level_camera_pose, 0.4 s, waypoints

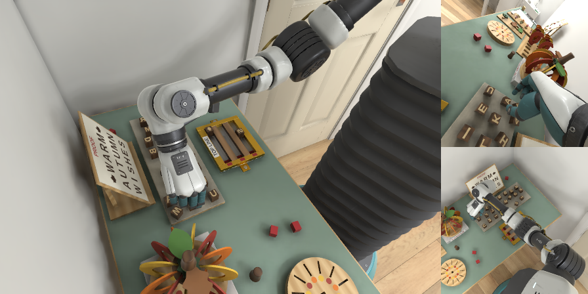R -23 535 287, 0 100 0, 47 0 -88, 15, tips 15 26 124, 15 68 126, 6 43 74, -10 40 66, -21 39 60. Base. Camera 597, 6 78 63, 100 -8 0
R494634322500600500547500412015t500500500i500500500m500500500r500500500l500500500 B500500500

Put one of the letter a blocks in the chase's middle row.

R494637322500600500547500412015l500500499
